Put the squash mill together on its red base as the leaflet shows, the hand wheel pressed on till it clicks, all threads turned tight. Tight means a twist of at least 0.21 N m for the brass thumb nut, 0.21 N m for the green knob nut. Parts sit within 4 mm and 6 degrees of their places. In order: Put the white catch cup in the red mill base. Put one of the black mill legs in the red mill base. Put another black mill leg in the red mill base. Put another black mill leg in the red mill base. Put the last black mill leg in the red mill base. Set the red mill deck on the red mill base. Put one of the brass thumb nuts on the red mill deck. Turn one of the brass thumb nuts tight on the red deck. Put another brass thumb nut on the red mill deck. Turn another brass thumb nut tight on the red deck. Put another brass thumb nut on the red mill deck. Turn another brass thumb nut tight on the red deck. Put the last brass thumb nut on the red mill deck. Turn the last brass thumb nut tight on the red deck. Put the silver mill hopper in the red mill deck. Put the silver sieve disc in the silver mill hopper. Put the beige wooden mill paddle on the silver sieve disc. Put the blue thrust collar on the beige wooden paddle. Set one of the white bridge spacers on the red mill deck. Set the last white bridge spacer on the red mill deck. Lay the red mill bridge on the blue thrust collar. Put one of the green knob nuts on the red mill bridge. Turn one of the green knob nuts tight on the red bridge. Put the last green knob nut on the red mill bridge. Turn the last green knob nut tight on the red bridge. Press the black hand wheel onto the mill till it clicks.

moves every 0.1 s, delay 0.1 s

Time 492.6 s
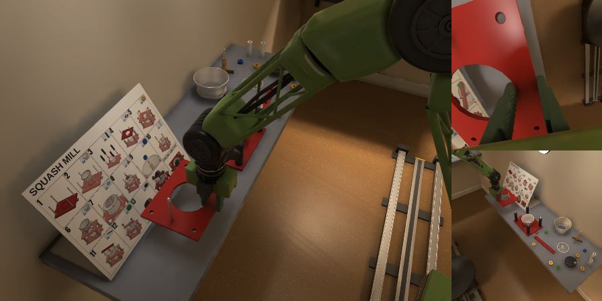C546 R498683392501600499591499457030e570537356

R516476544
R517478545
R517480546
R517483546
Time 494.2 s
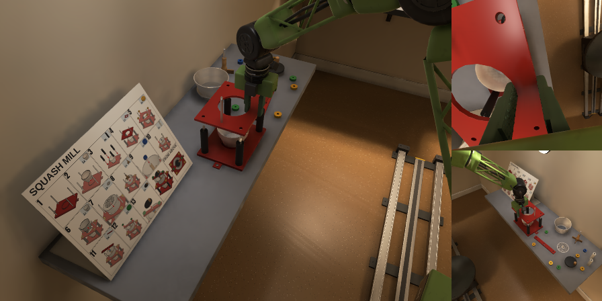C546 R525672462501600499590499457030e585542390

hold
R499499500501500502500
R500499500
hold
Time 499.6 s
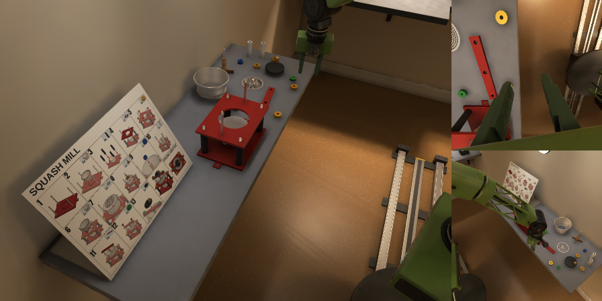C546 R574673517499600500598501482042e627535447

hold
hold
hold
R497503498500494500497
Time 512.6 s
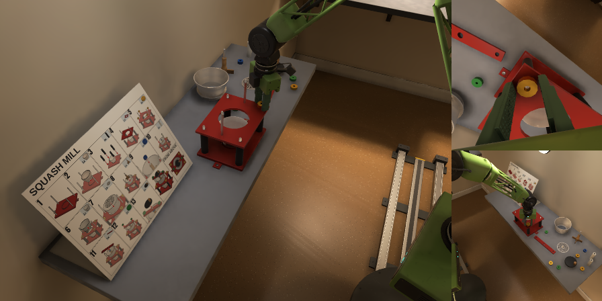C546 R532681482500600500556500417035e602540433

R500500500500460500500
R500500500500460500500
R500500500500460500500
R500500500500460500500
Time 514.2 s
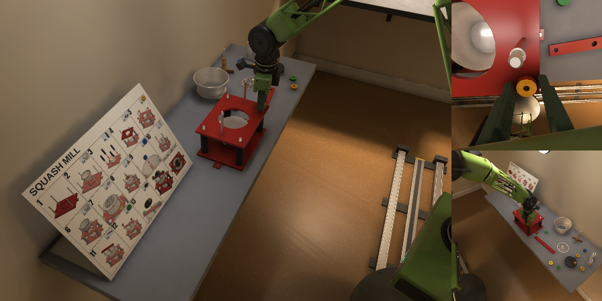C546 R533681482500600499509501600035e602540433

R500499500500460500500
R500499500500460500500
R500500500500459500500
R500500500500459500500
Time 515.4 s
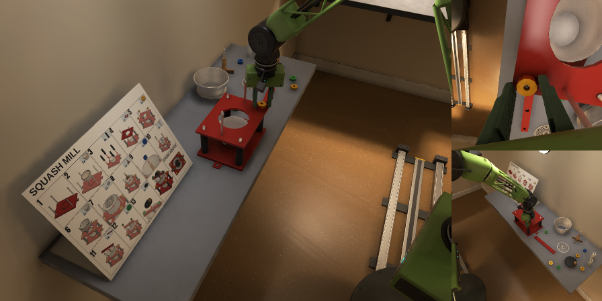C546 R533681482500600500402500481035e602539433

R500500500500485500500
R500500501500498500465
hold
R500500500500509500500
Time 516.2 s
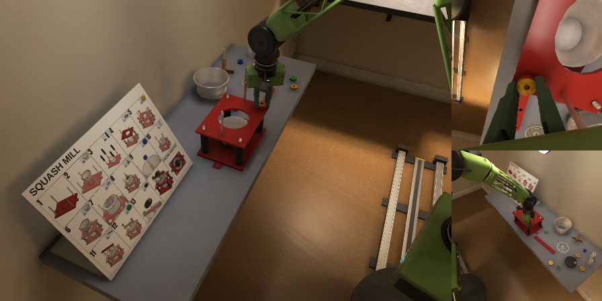C546 R533681482500600500400500499025e602540433

R500500500500540500500
R500500500500540500500
R500500500500540500500
R499500500500541500500
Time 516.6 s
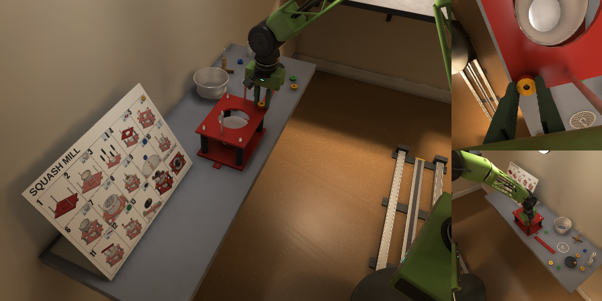C546 R533681482500600500418500557025e603539433

R499500500500541500500
R499500500500540500500
R499500500500540500500
R499500500500540500500
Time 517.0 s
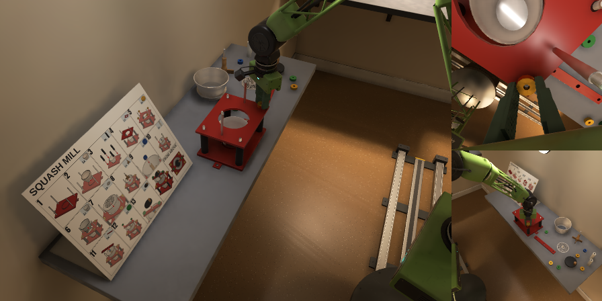C546 R533681482500600500466500594025e603539433

R499500500500540500500
R499500500500541500500
R499500500500541500500
R499500500500540500500
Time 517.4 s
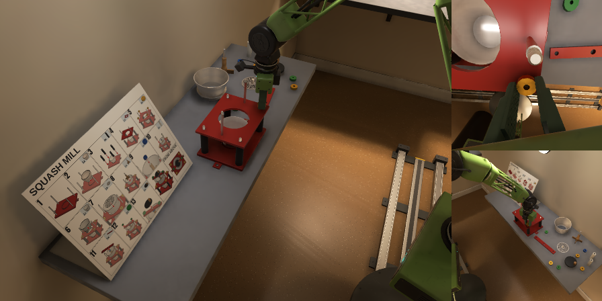C546 R533681482500600500527500596025e603539433

R499500501500540500500
R499500501500540500500
R499500501500541500500
R499500501500541500500
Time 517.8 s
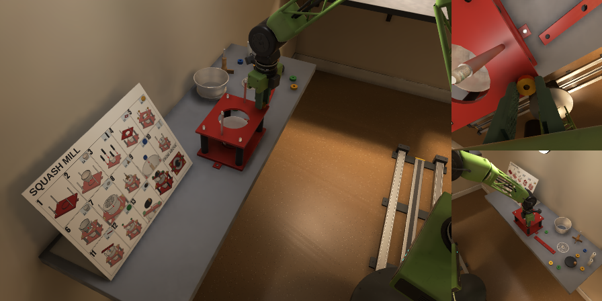C546 R533681482500600500577500564025e603539433

R499500501500540500500
R499500501500540500500
R499500501500540500500
R500500501500540500500
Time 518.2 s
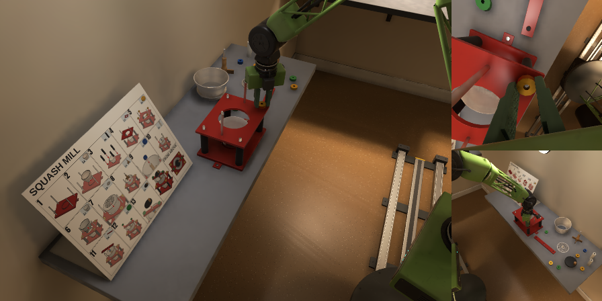C546 R533681482500600500600500507025e603539433

R500500501500541500500
R500500501500541500500
R500500501500540500500
R500500501500540500500
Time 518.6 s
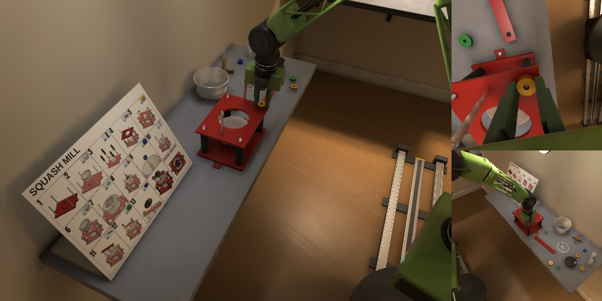C546 R532681482500600500585500448025e603539433

R500500501500540500500
R500500501500541500500
R500500501500541500500
R500500501500540500500
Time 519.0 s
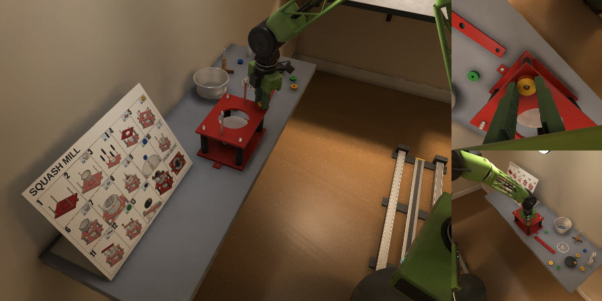C546 R532681482500600500539500408025e602539433

R501500501500540500500
R501500501500540500500
R501500500500539500500
R500500500500527500500
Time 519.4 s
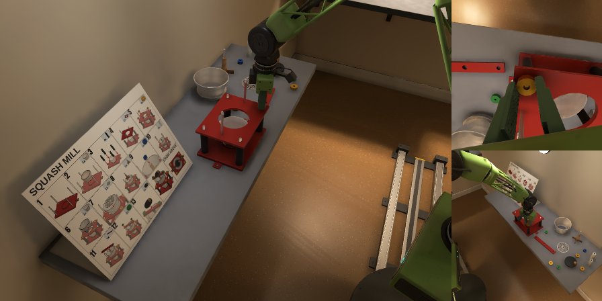C546 R532681482500600500480500402025e602540433

R501500500500511500500
hold
hold
R501500500500499500510
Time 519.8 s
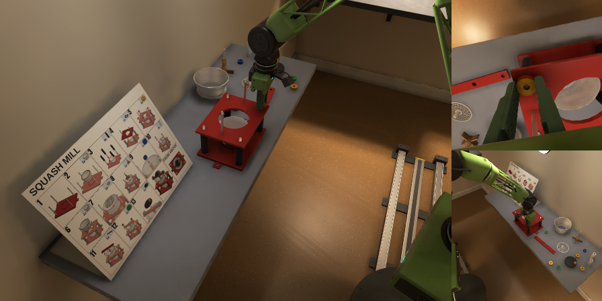C546 R532681482500600500464500407025e602540433

R500500500500496500500
R500500500500481500500
R500500500500466500500
R500500500500461500500
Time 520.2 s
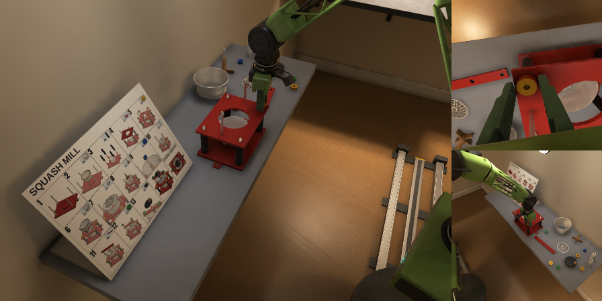C546 R533681482500600500483500402035e602539433

R500500500500460500500
R500500500500459500500
R500500500500459500500
R500500500500460500500
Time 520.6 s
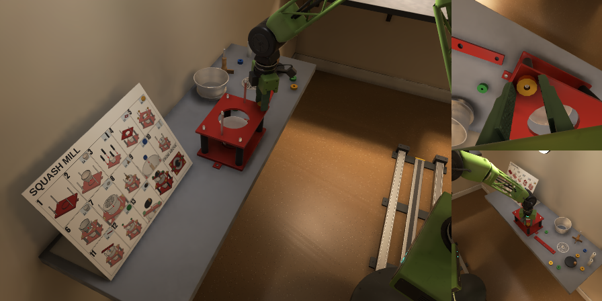C546 R533681482500600500543501410035e602539433

R500500500500460500500
R500500500500460500500
R500500500500460500500
R500500500500460500500
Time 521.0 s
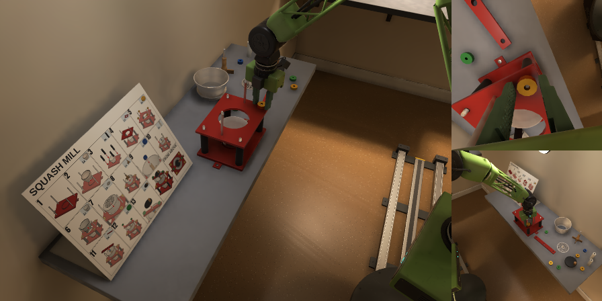C546 R532681482500600500587501451035e603539433

R500500500500460500500
R500500500500459499500
R500500500500459499500
R500500500500460500500
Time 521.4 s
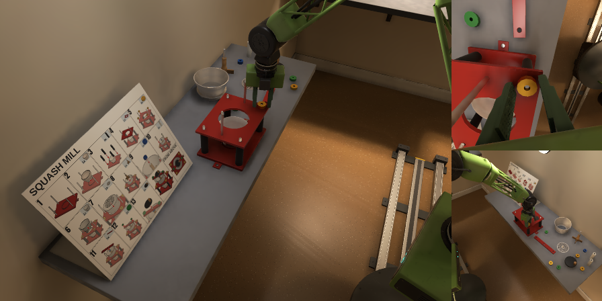C546 R533681482500600500599500510035e602540433

R500500500500460500500
R500500500500460500500
R500500500500460500500
R500500500500460500500
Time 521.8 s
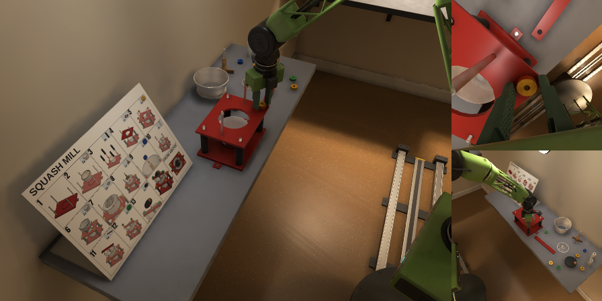C546 R532681482500600500576500566035e602540433

R500500500500459500500
R500500500500459500500
R500500500500460500500
R500500500500460500500
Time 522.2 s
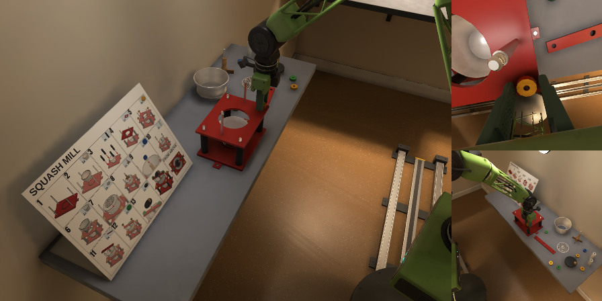C546 R533681482500600500523500597035e602539433

R500500500500460500500
R500500500500460500500
R500500500500460500500
R500500500500459500500
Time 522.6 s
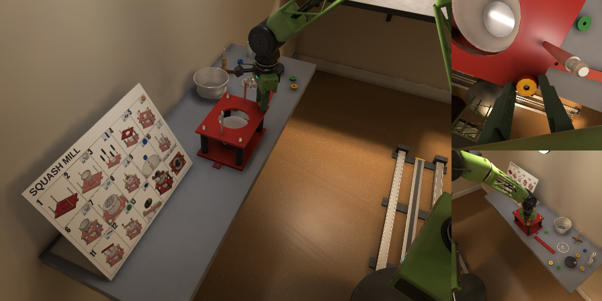C546 R533681482500600500463500593035e602540433

R500500500500459500500
R500500500500460500500
R500500500500460500500
R500500500500460500500
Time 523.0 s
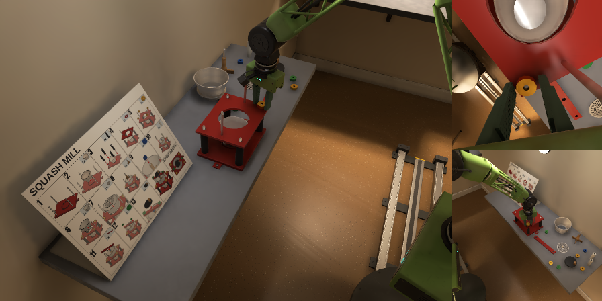C546 R533681482500600500416500555035e602540433

R500500500500460500500
R500500500500460500500
R500500500500459500500
R500500500500459500500
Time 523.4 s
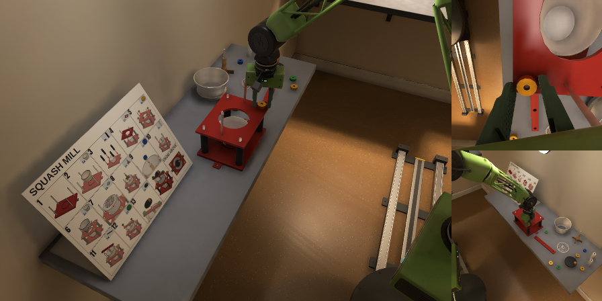C546 R533681482500600500400500496035e602540433

R500500500500468500500
R500500500500485500500
R500500500500497500465
R500500500500501500500
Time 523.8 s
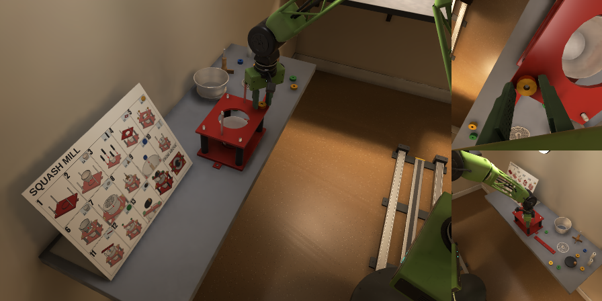C546 R533681482500600500408500460035e602540433

R500500500500509500500
R500500500500524500500
R500500500500536500500
R500500500500540500500
